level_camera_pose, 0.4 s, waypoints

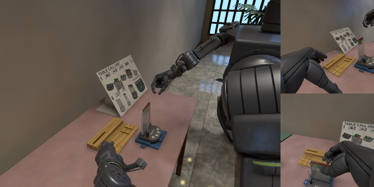R 81 374 722, -31 80 -51, -85 0 53, 14, tips 12 27 105, 20 53 106, 5 53 105, -8 34 56, -18 33 50. L -69 448 409, 22 78 58, 59 36 -72, 81, tips 13 10 103, 18 -89 104, 3 -89 105, -11 -90 102, -24 -88 86. Base. Camera 630, 0 47 88, 100 0 0
R520593431469580449415500553014t500500500i500500500m500500500r500500500l500500500 L483612352522578558559536428081t500500500i500500500m500500500r500500500l500500500 B500500500

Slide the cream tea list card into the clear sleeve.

done
